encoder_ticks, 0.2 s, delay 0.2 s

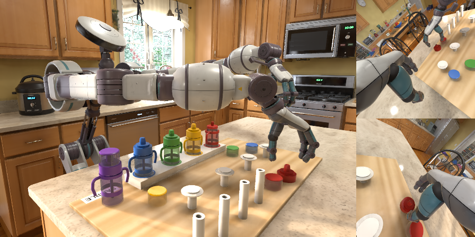R joints 123 6 -93 45 97 -53 -5, 995 114 95, 1 0 -100, 73 68 0, 80, tips 21 8 154, 34 109 155, 9 108 155. L joints 135 61 -94 80 103 -64 -11, 846 426 223, 0 0 -100, -87 49 0, 71, tips 21 -12 153, 34 -103 155, 9 -104 154. Torso joints 406. Base. Camera 1218 -667 373, -65 73 -21, 74 67 0
3444,2119,986,2561,3153,1446,1989,80,21,8,154,34,109,155,9,108,155,3586,2739,978,2955,3215,1316,1925,71,21,-12,153,34,-103,155,9,-104,154,406,0,0,2048

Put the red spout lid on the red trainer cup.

3444,2120,969,2565,3164,1459,1990,77,21,10,154,34,106,155,9,105,155,3587,2738,978,2956,3214,1316,1926,72,22,-12,153,34,-103,155,9,-104,154,405,0,0,2048
